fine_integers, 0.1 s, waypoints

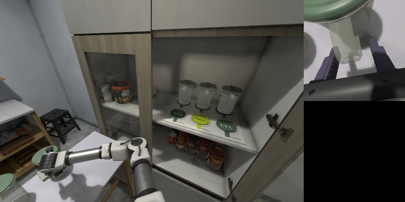R 469 614 845, 20 52 -83, 93 -36 0, 52. Base. Head 14 29. Camera 258 23 1472, 85 22 -48, 25 -97 0
46912,61444,84497,-22438,-15442,-6820,5154,0,0,0,2506,4988

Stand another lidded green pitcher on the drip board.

46892,61404,84593,-22387,-15610,-6743,1154,9,-13,-3,2655,5056
